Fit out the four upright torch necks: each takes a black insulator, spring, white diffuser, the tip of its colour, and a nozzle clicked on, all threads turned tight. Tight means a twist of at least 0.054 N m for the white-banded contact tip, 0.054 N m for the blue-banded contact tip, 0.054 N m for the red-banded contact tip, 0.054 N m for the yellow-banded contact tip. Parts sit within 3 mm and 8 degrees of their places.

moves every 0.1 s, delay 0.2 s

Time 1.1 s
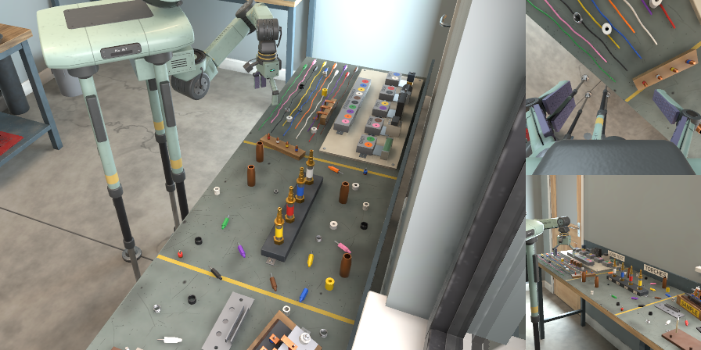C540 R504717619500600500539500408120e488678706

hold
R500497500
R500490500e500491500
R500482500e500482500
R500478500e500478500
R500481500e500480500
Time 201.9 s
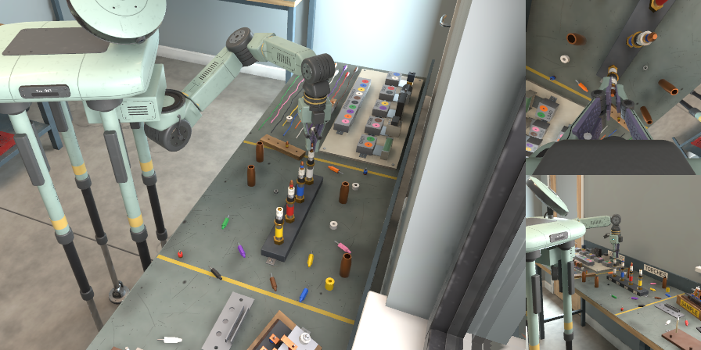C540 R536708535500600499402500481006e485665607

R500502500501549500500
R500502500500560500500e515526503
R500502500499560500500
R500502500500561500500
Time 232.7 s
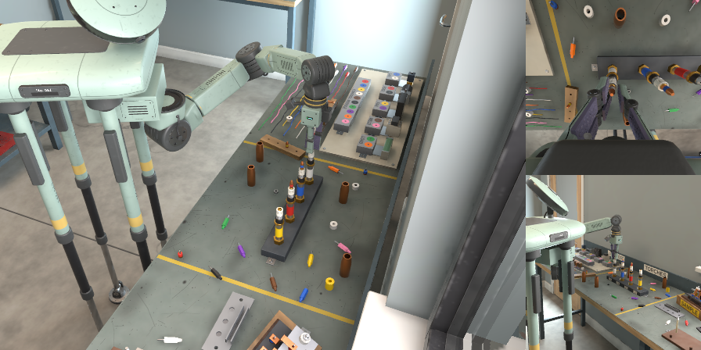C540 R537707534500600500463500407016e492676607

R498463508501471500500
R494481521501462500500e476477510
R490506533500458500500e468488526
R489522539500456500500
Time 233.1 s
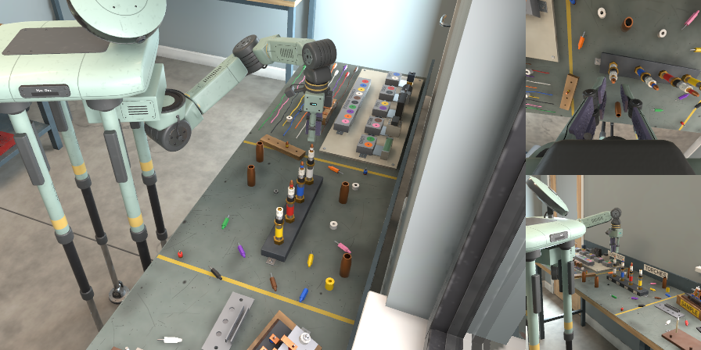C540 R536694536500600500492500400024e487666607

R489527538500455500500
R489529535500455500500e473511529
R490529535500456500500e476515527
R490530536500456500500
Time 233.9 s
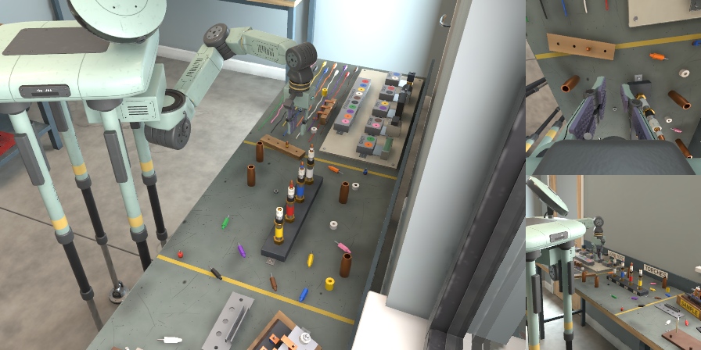C540 R526716568500600500594500467024e460672630

R491528532500460500500
R493524523500471500500
R495520514500483500500e490510507
R498511505500493500500e498510505
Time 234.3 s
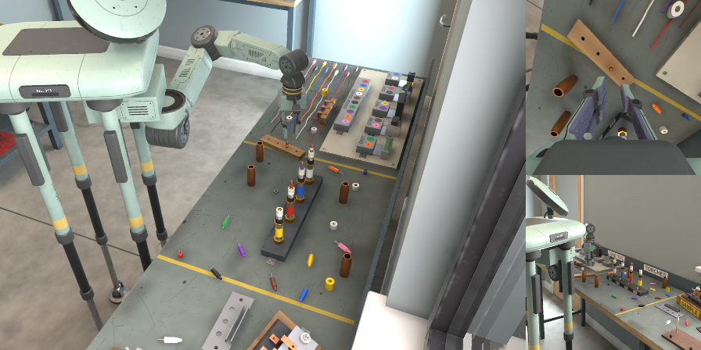C540 R522730582500600500595500530024e449675635

Re501505502
hold
hold
R501509501
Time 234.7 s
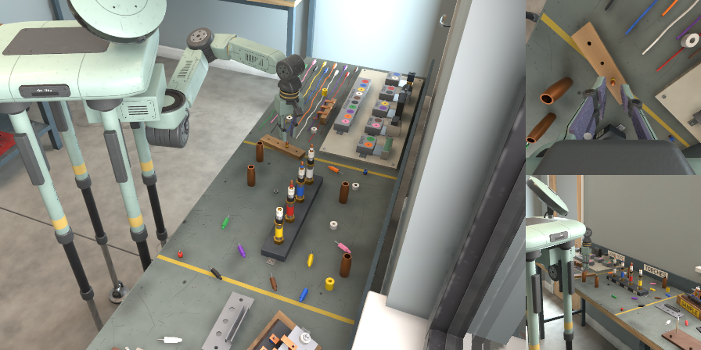C540 R521732584500600500593500536024e448678637

R501519501
R500522500
R500519500500499500483
R500511500
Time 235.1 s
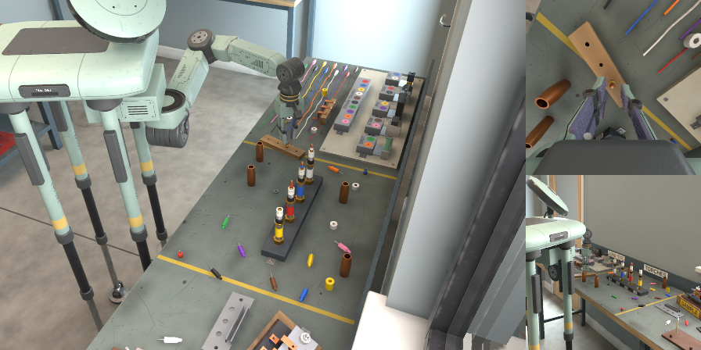C540 R522739584500600500593500536024e449680638

R500505500
hold
hold
hold
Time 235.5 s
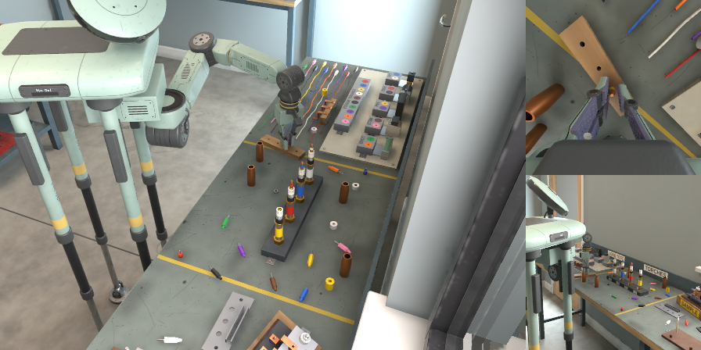C540 R522742584500600500593500537008e449682638

hold
R500499500500500500497
hold
R500500500
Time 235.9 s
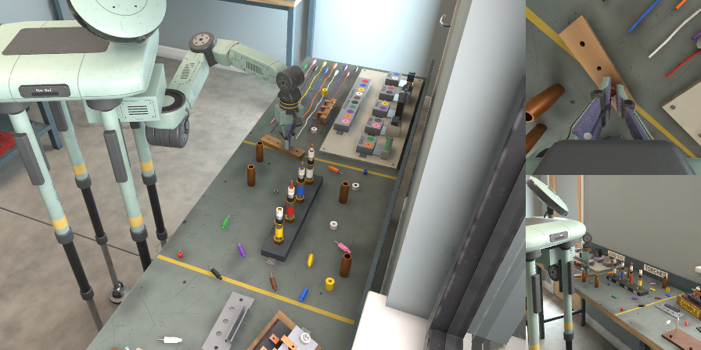C540 R522742584500600500593500537007e449682638

hold
R500492500
R500478499500498500500
R499466491501492500500
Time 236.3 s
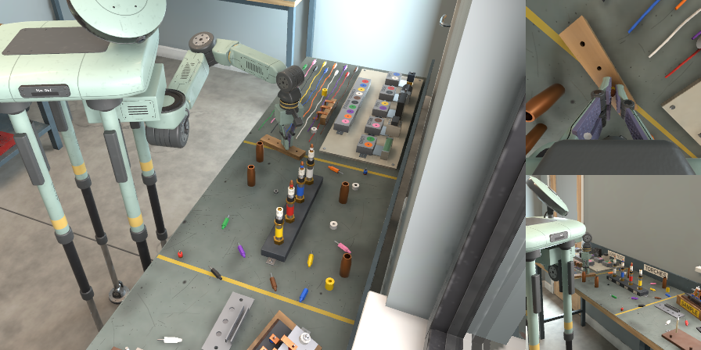C540 R522741584500600500593500537006e449681638

R498460477501484500500e512486491
R497462464500476500500e520487488
R496469456499471500500e525489486
R495476452500469501500e530490483
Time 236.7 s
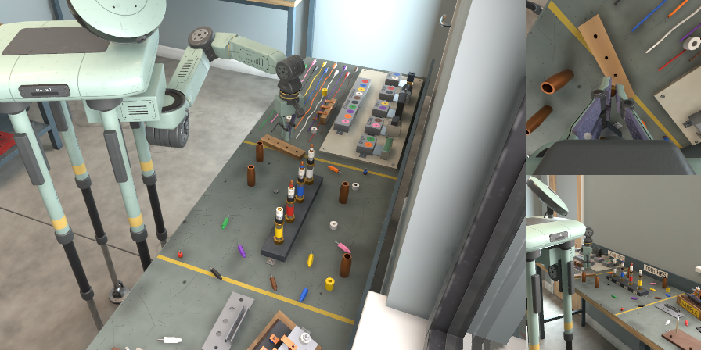C540 R521727577500600500585499552006e453675634

R494480448500468501500e533490480
R495482447500467500500e535491477
R495483448500467500500e535492475
R495483448499467500500e537496472
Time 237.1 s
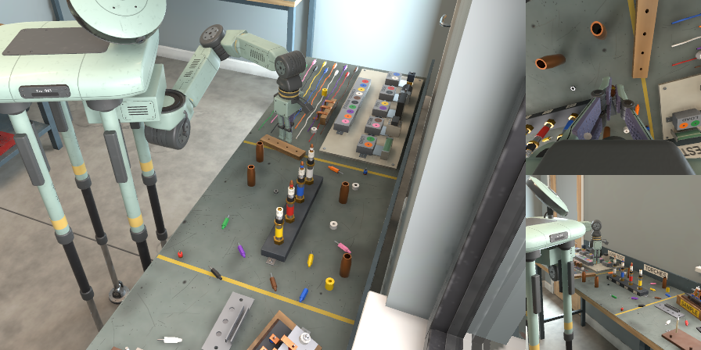C540 R519717556500600501553500585006e467670625

R495483447499468500500e535493468
R494484448500468500500e534494465
R494484448500468500500e534495462
R495483448499468500500e530494459
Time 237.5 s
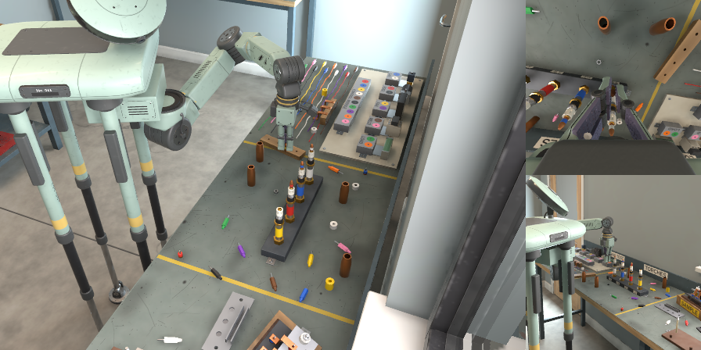C540 R517708531500600501502499600006e482667612

R495483448499468500500e529496456
R495484448500468499500e525495454
R495484448500468499500e521494452
R495483447499467500500e518494449
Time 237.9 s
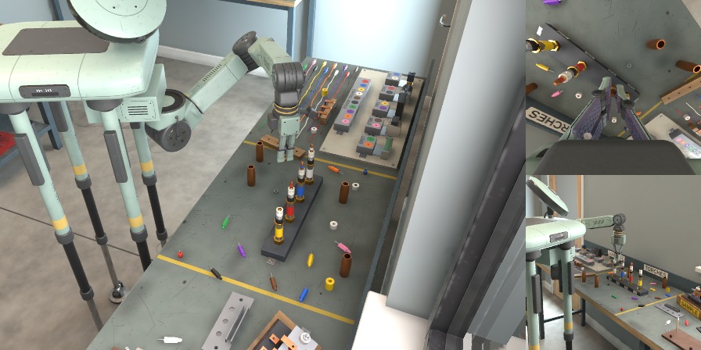C540 R515701508500600501456499590006e495664593

R494483447499467500500e514494448
R494488447500468500500e512497448
R494494446500469499500e507495448
R496505457500475499500
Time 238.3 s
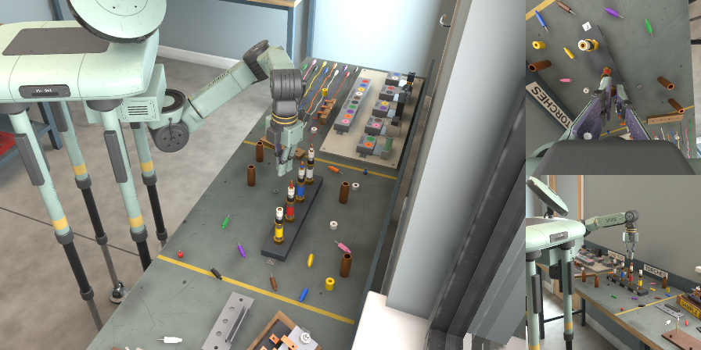C540 R513695488499600501423499564006e502662570

R498516475499483499500
R499518489499491500500
R500510498499497500500
hold
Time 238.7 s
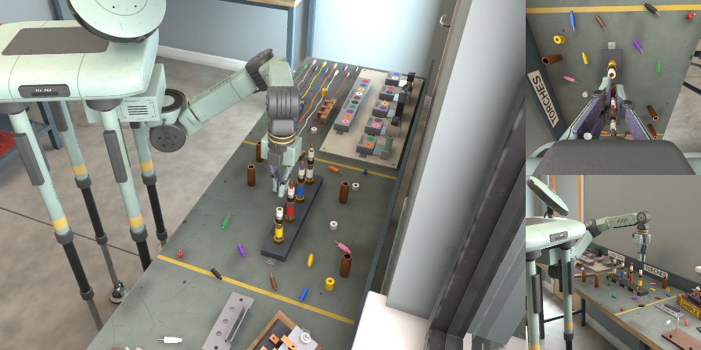C540 R511698472500600501407500536006e503661558

hold
hold
R501506500
R501512500
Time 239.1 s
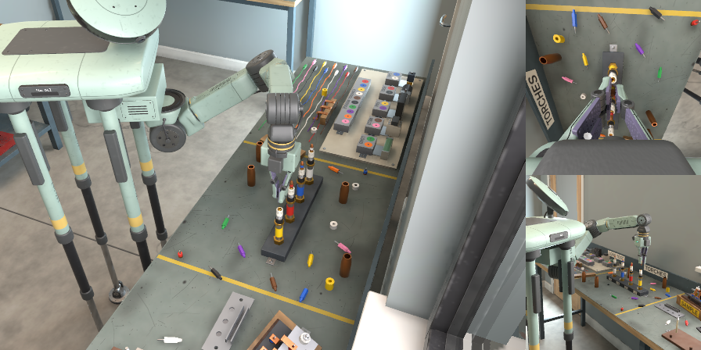C540 R511699472500600500406500535006e503661559

R500516500
R500516500
R500513500
R500509500
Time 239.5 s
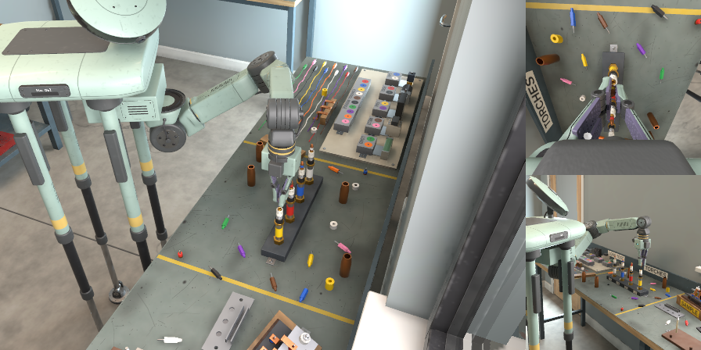C540 R511704472500600500406500535006e504663560

R500505500
hold
hold
hold
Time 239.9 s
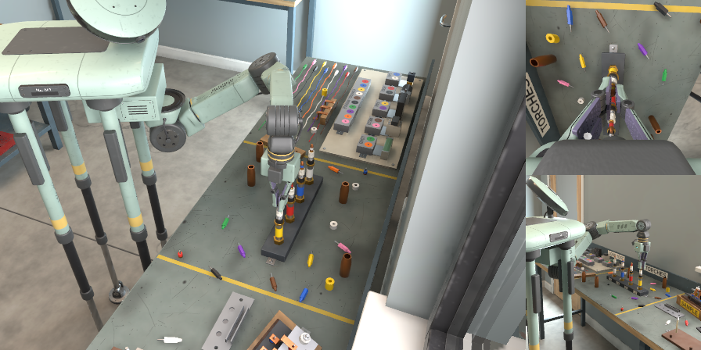C540 R511708472500600500406500535006e505664560

hold
R501501500
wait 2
R501502500500524500500
R501502500500549500500e511521497
R501502500500559500500
R501502500500560500500
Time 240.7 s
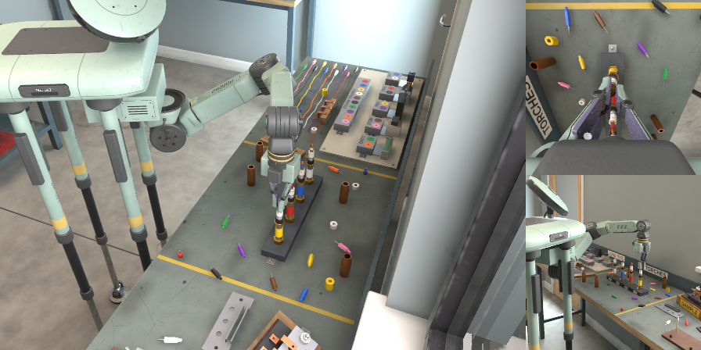C540 R511708472500600500423500564006e507668560

R501502500499560500500
R501502500499560500500
R501502500500561500500e503508498
R501502499500560500500
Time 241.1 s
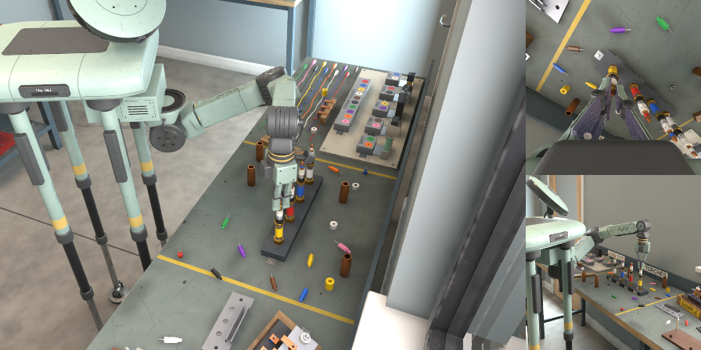C540 R511708472500600500501500600006e510676558

R501502499500560500500e500501500
R501502499500561500500
R501502499500560500500e499498501
R501502499500561500500
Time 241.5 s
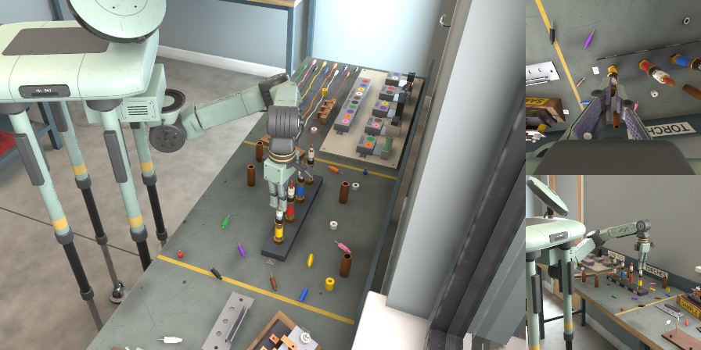C540 R512708472500600500570500571006e511677557

R501502499500561500500e499497501
R501502499500561500500
R500502499500559500500e499497501
R500502499500559500500
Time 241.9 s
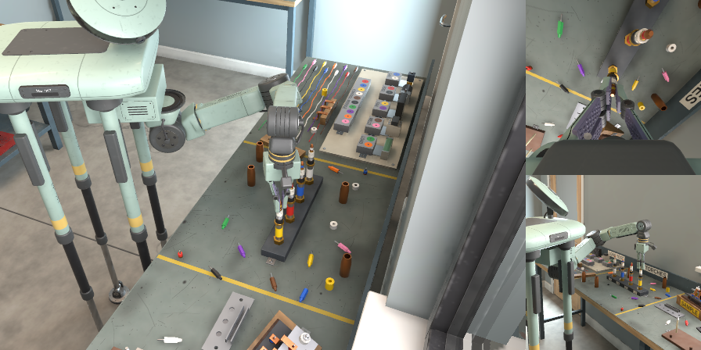C540 R512708472500600500599500489006e511677557

R500502499500560500500e500500500
R500502499500561501500e501502500
R500502499500560500500e499498501
R500502500500559500500e500501500
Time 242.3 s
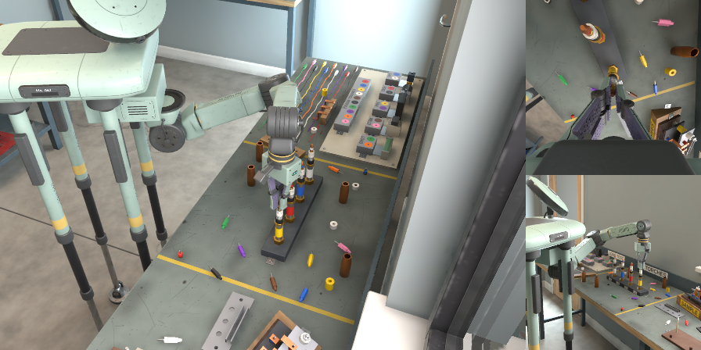C540 R512708472500600500555500417006e511677557

R500502500500560500500e500500500
R500502500500561500500e501501500
R500502500500559500500e501502500
R500502500500561500500e500501500
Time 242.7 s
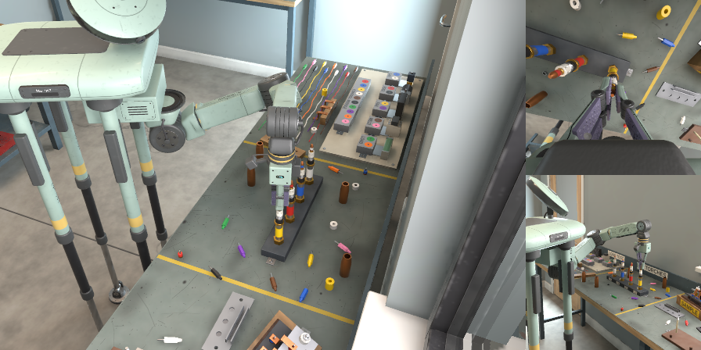C540 R511708472500600500461500408006e511676557

R500502500500560500500
R500502500500556500500
R501502500500536500500
R501502500500514500500
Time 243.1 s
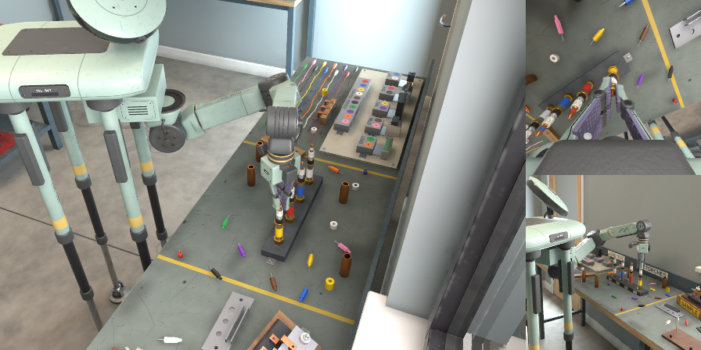C540 R511708472500600500408500461006e512680556

hold
hold
R501502500500500500512
hold
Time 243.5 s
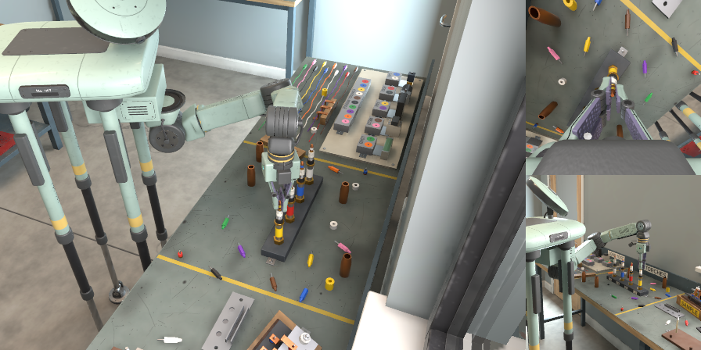C540 R511708472500600500402500482006e512681556

hold
hold
R499500500500496500500
R500500499500476500500
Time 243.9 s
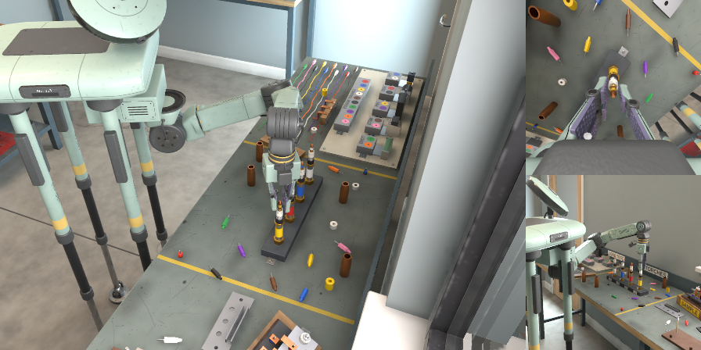C540 R511709472500600500402500482018e512681556

R500500499500453500500
R500499500500443500500
R500499500500441500500
R501499499500440500500e491478506
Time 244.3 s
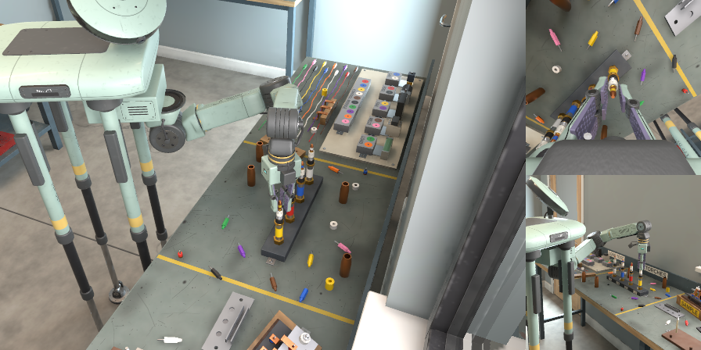C540 R511709472500600500420500440018e510676557

R501500500500440500500
R501500500500441500500e495489503
R501500500500440500500e497495501
R501500500500440500500e499499501
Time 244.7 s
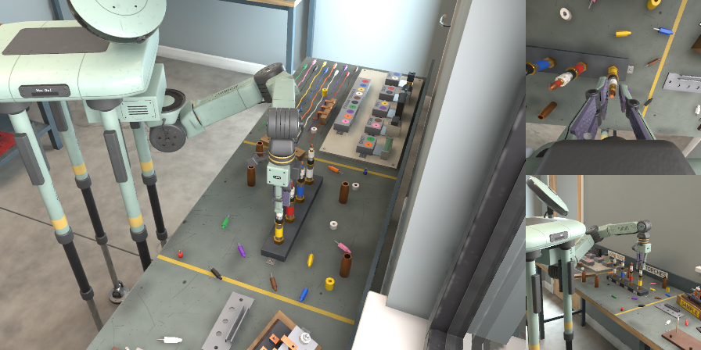C540 R511708472500600500496500400018e507669559

R500500501500441500500e499498502
R500500501500440500500e501502501
R501500500500440500500e500501501
R501500500500440500500e500501500
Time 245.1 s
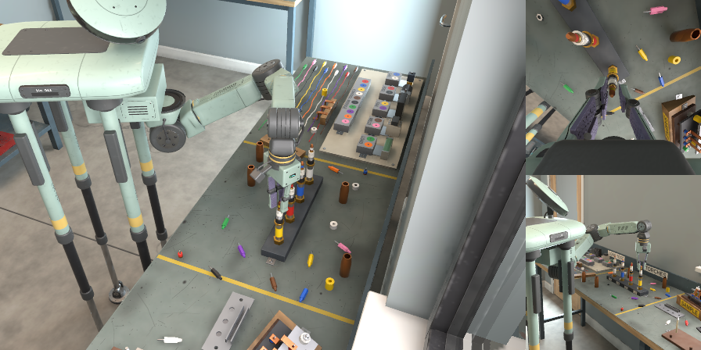C540 R512708472500600500581500442018e507668560

R500499501500440500500e499498501
R499499501500441500500e500499501
R500500501500440500500e501501501
R500500500500440500500e499499501
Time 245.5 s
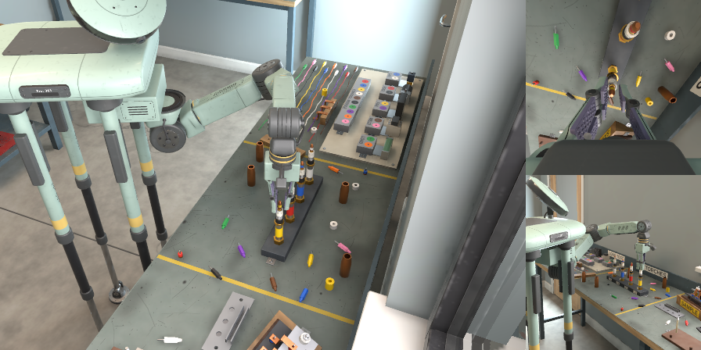C540 R512708472500600500599500516018e507668560

R499500500500441500500e500501500
R499500501500441500500e500499500
R499500501500441500500e501501500
R499500500501440500500e501502499
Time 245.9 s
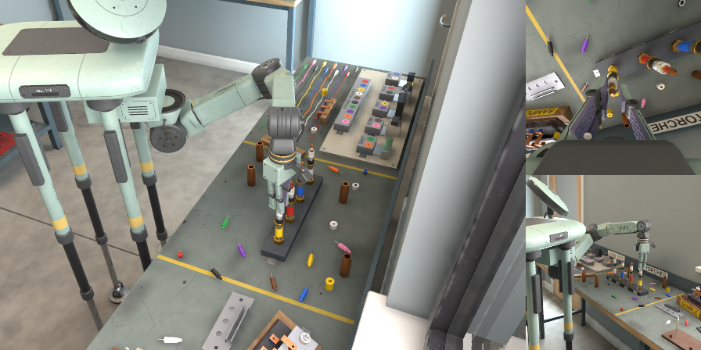C540 R512708472500600500550500586018e507668560

R499500500500440500500e500500499
R500500499500441500500e501502499
R500500500500441500500e499498500
R499500499500440500500
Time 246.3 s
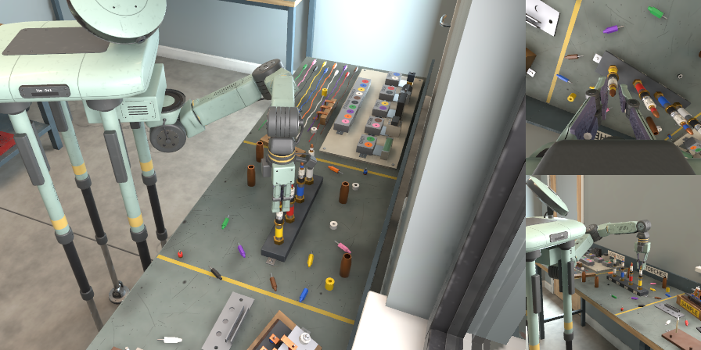C540 R511708472500600500455500589018e507668560

R499500500500443500489e493487502
R500500500500462500500
R501500500500482500500
R500500500500494500500
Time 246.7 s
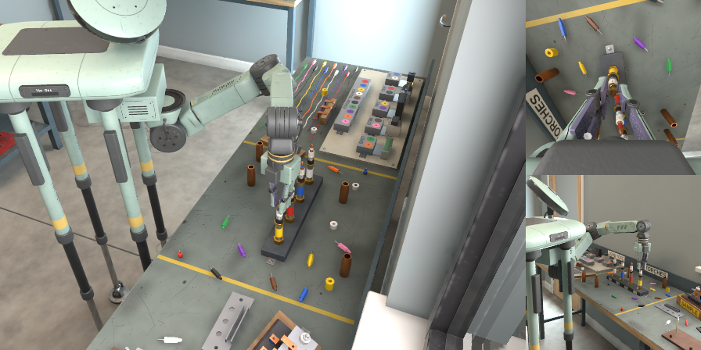C540 R511708472500600500408500538017e505664561

hold
hold
hold
R500500500500500500497
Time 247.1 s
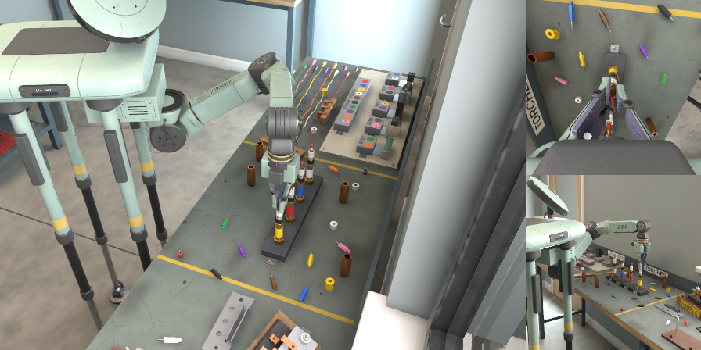C540 R511708472500600500405500530007e504664561

hold
hold
R501500500500525500500e507512498
R501500500500550500500
R501500500500560500500
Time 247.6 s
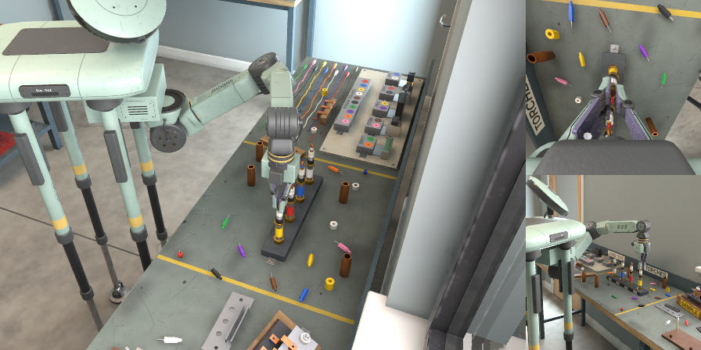C540 R511708472500600500406500533006e505666560

R501500500500560500500
R501500500500559500500e509521496
R501500500499560500500
R501500500499561500500e503508498
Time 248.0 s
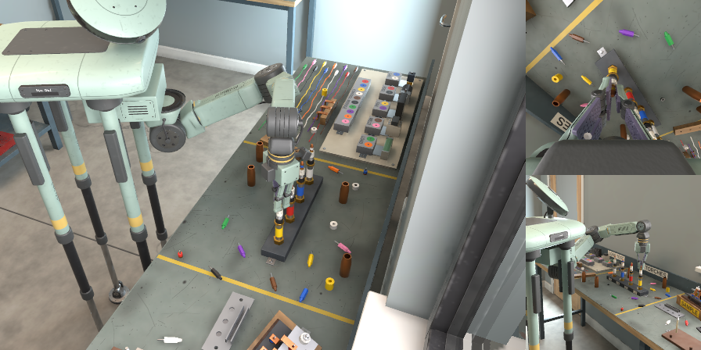C540 R511708472500600501465499594006e510674558

R501500500500560500500
R501500499500559500500e499498500
R501500499500561500500
R501500499500560500500e499497501
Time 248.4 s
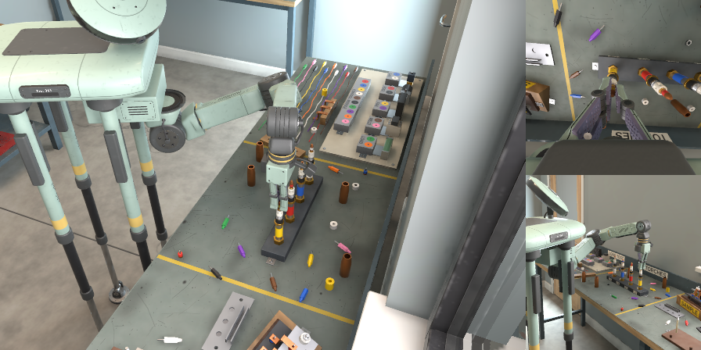C540 R512708472500600500551500586006e511677558

R501500499500560500500
R501500499499560500500e499497502
R501500499500560500500
R500500499500559500500e498495501
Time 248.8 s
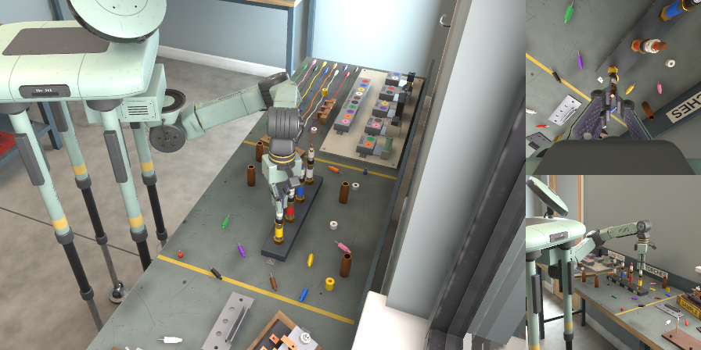C540 R512708472500600500600500503006e511677557

R500500499500559500500
R500500499500560500500e500500500
R500500499500561500500e500500499
R500500500500560500500e499497501
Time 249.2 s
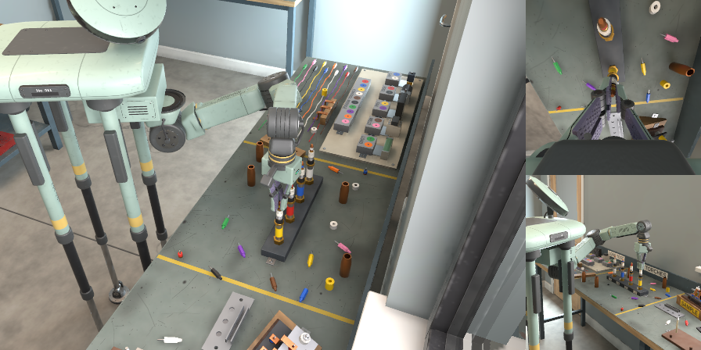C540 R512708472500600500565500424006e511677557

R500500500500561500500e500501500
R500500500500559500500e499498501
R500500500500560500500e500500500
R500500500500560500500e499497501
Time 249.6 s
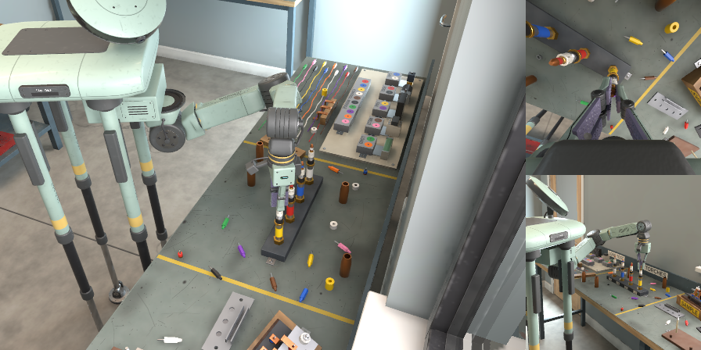C540 R511708472500600500482500402006e511677557

R500500500500560500500e500500500
R500500500500560500500
R500500500500557500500
R500500500500535500500
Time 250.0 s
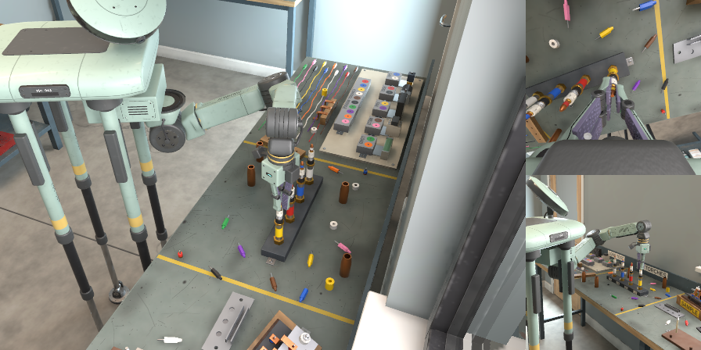C540 R511708472500600500412500453006e511678557

hold
R501500500500502500500
hold
R501500500500500500512
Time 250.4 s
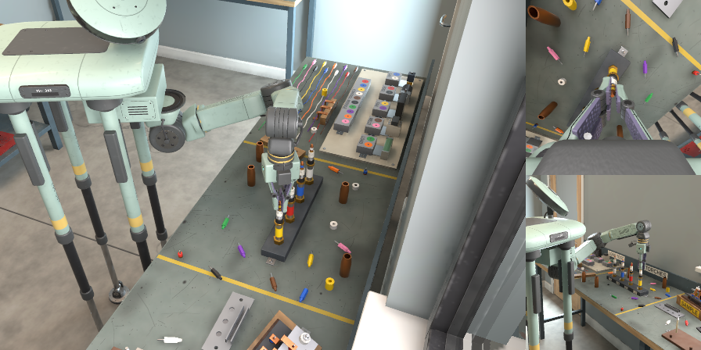C540 R511708472500600500402500482006e512681556

hold
hold
hold
R499500500500496500500
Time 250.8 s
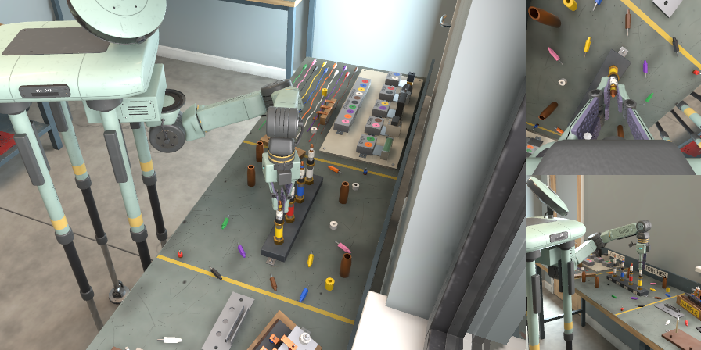C540 R511708472500600500402500482018e512681556

R499500499500475500500
R500500499500453500500
R501500500500442500500
R500500500500441500500
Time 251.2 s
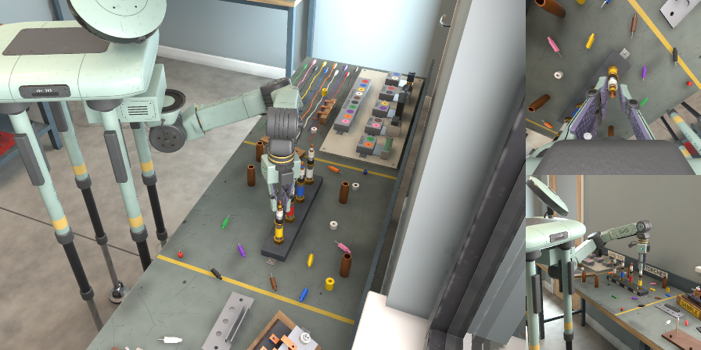C540 R511709472500600500414500449018e511678557

R500499500500441500500e491479506
R501499500500441500500
R501499500500440500500e493485504
R501500500500441500500e497494502
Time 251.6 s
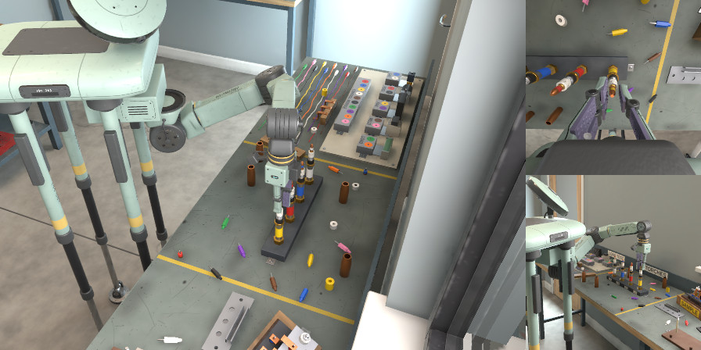C540 R511708472500600500496500400018e508670559

R501500500500441500500e500501501
R501500500500440500500e500500501
R500500500500440500500e501502501
R500500501500440500500e499498502
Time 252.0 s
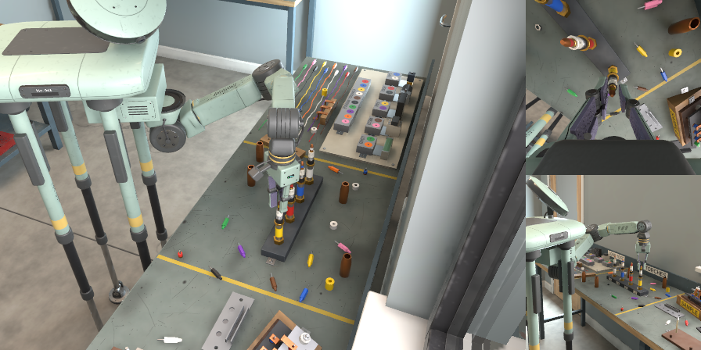C540 R512708472500600500567500425018e507668559

R500500501500441500500e500500501
R501499501500440500500e500500500
R500500500500442500500e500501501
R500500500500441500500e501502499
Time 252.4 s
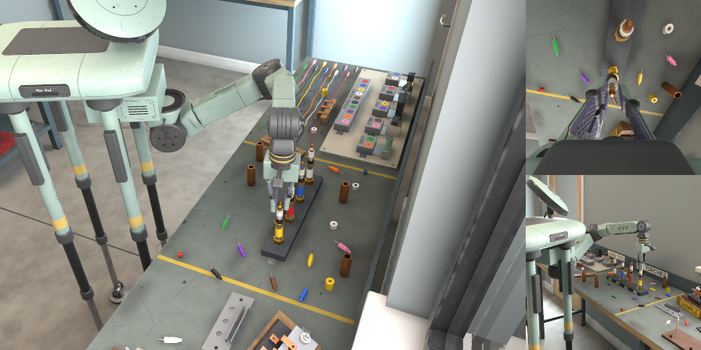C540 R512708472500600500600500504018e507668560

R499500501500441500500e500499501
R499500501500440500500e501501500
R499500501500440500500e498497501
R500500500500441500500e499499499
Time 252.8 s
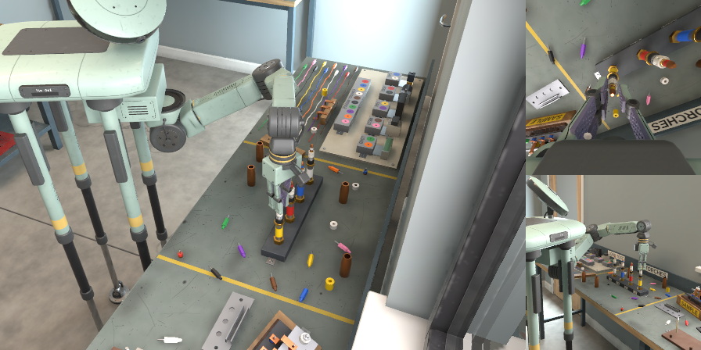C540 R512708472500600500560500580018e507668560

R500500500501441500500e499498500
R499500500500440500500e501501499
R499500500500439500500e501501499
R499500500500441500500e500499499
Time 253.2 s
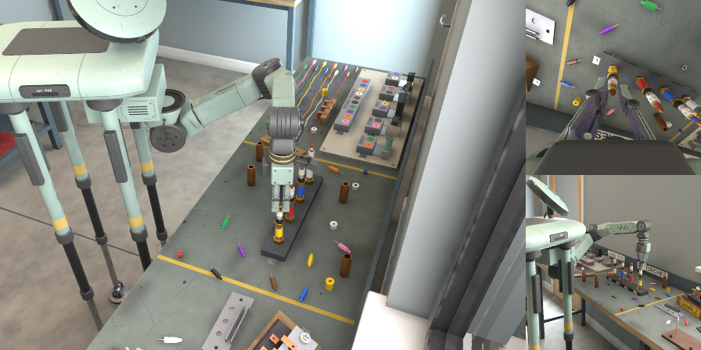C540 R511708472500600500465500594018e507668560

R499500499500441500500
R499499499500443500489e491484502
R500499500500462500500e495492501
R500500500500482500500
